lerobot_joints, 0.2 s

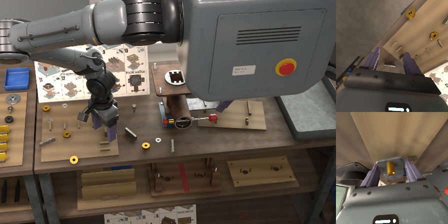R joints 22 25 -46 70 -57 -22 4, 412 -88 848, 1 50 -86, -100 1 0, 69. L joints 43 69 -95 114 -47 -33 66, 251 338 912, 0 0 -100, 83 55 0, 65. Torso joints 633. Base. Camera -872 362 2075, 71 -15 -69, -17 -99 4
{"right_j1.pos": 21.5, "right_j2.pos": 25.0, "right_j3.pos": -45.9, "right_j4.pos": 70.4, "right_j5.pos": -56.7, "right_j6.pos": -21.7, "right_j7.pos": 3.9, "right_grip.pos": 73, "left_j1.pos": 43.1, "left_j2.pos": 69.2, "left_j3.pos": -95.1, "left_j4.pos": 114.4, "left_j5.pos": -47.2, "left_j6.pos": -32.9, "left_j7.pos": 66.3, "left_grip.pos": 69, "t1.pos": 632.5, "forward.pos": 0.0, "left.pos": 0.0, "turn_left.pos": 0.0}

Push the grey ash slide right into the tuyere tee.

{"right_j1.pos": 21.5, "right_j2.pos": 25.0, "right_j3.pos": -45.9, "right_j4.pos": 70.5, "right_j5.pos": -56.7, "right_j6.pos": -21.7, "right_j7.pos": 4.0, "right_grip.pos": 53, "left_j1.pos": 43.1, "left_j2.pos": 69.3, "left_j3.pos": -95.1, "left_j4.pos": 114.4, "left_j5.pos": -47.2, "left_j6.pos": -32.9, "left_j7.pos": 66.3, "left_grip.pos": 69, "t1.pos": 632.5, "forward.pos": 0.0, "left.pos": 0.1, "turn_left.pos": 0.0}
